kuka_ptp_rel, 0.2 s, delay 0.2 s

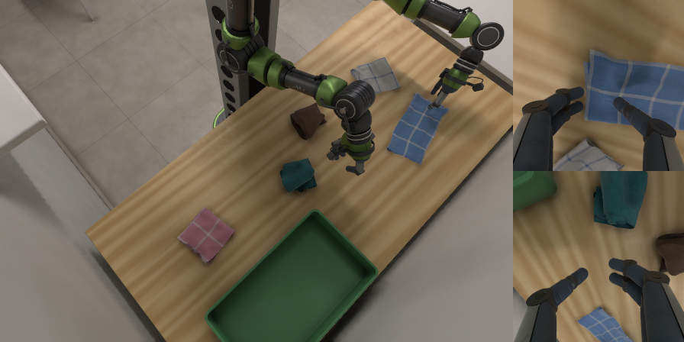R joints -1 -10 119 -15 -72 -157, 453 -242 905, 0 0 -100, -93 38 0, 29, tips 0 -24 145, 12 23 146, -12 22 146. L joints 4 15 77 40 -88 94, 568 184 824, 1 -1 -100, 15 -99 1, 42, tips 0 30 146, 12 -29 147, -12 -29 147. Torso joints 688. Base. Camera 454 -661 1750, -20 26 -94, 78 63 1

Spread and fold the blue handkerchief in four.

R: GRIP(29.3)
L: PTP_REL {A1 -0.06, A2 0.26, A3 -1.81, A4 0.07, A5 1.22, A6 -0.97}
L: GRIP(41.8)
